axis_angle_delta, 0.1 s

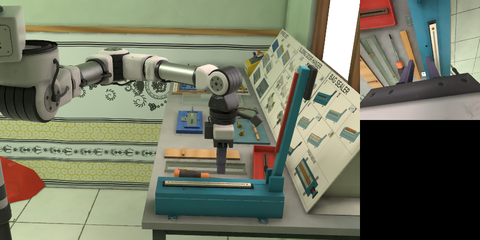R 684 12 920, 0 0 -100, -30 -95 0, 31. Base. Camera 311 -921 1423, 25 90 -36, 96 -27 1

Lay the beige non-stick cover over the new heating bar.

position: 1.3 2.5 -1.6; rotation: 0.81 0.13 0.57 0.1
base: 0.0 0.0 0.0
